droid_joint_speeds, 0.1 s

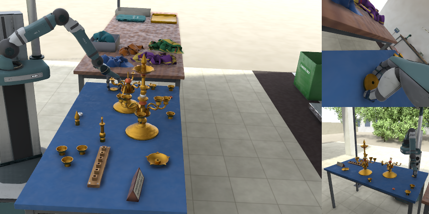R joints -85 55 95 -7 0, 95 623 15, 0 0 -100, 7 100 0, 48, tips 15 12 125, 21 77 126, 4 74 126. Torso joints 582. Base. Camera 2158 -291 931, -77 48 -42, 51 86 4

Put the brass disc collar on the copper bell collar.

[0.00, 0.00, 0.00, 0.00, 0.00, 0.68, 0.010, 0.051, -0.011, 0.000, -0.027, -0.012, 0.000, -0.021, -0.011, 0.000, 0.000, 0.000, 0.00]
